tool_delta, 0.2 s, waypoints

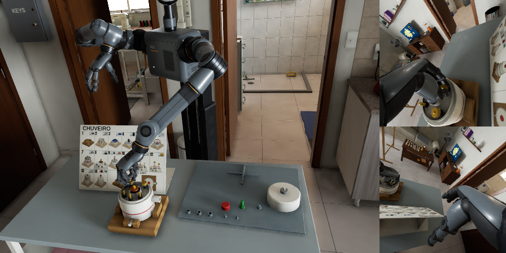R -410 427 1217, 0 100 0, -67 0 -75, 96, tips 17 -13 122, 29 106 123, 6 107 125, -18 107 121. L -298 719 913, 0 100 1, 85 0 53, 9, tips 17 -33 123, 25 -58 124, 6 -60 124, -14 -43 56. Camera 1717, -4 48 88, 100 8 0

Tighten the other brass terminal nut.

R499500500 L499499498500500491491t501500500i500499500m500499500r500500500
